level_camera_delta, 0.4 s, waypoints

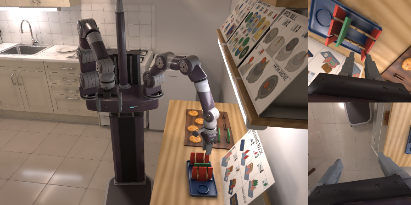R -220 609 1103, 0 100 0, 100 0 4, 94. L 287 866 1101, 0 100 -1, -24 1 97, 30. Base. Camera 998, 0 46 89, 100 0 0

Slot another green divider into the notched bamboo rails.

R500500500500500500500 L557513613500443500500 B500500500
